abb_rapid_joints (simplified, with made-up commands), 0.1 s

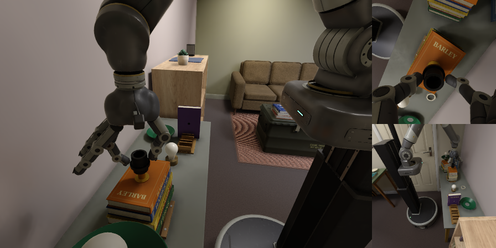R joints -14 33 10 107 -21 47 -11, 553 200 235, 1 0 -100, 89 46 1, 44, tips 0 -34 176, 30 125 157, 0 33 178, -30 124 157. Torso joints 902. Base. Camera 385 532 510, 13 -88 -46, -99 -16 2
MoveAbsJ [-14.4,33.4,9.8,106.5,-21.0,46.8,-10.6], v10, fine, tool0;
g_MoveTo 44.0;
Set_thumb [0.0,-34.5,175.7];
Set_index [30.3,124.6,157.0];
Set_middle [0.0,32.9,177.7];
Set_ring [-30.3,124.4,156.9];
Set_torso [902.2];
Set_base [0.0,0.0,0.0];

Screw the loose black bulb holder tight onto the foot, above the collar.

MoveAbsJ [-8.8,34.4,16.5,106.1,-26.4,48.1,-34.9], v300, fine, tool0;
g_MoveTo 44.1;
Set_thumb [0.0,-34.4,175.6];
Set_index [30.3,124.6,157.4];
Set_middle [0.0,33.0,177.7];
Set_ring [-30.3,123.8,157.3];
